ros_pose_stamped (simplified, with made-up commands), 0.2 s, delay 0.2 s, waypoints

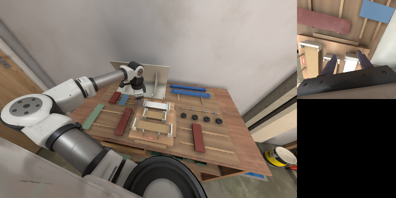R 636 221 122, 1 0 -100, 84 54 0, 62. Base. Camera 246 26 590, 66 22 -72, 32 -95 0
pose: {position: {x: 0.6357, y: 0.2215, z: 0.1216}, orientation: {x: 0.480, y: 0.877, z: 0.001, w: 0.004}}
gripper: {position: 0.0623}
base: {forward: 0.0000, left: 0.0000, turn_left: 0.000}

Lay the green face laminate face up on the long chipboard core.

pose: {position: {x: 0.5898, y: 0.3291, z: 0.1160}, orientation: {x: 0.288, y: 0.958, z: 0.001, w: -0.001}}
base: {forward: -0.0006, left: -0.0004, turn_left: 0.000}
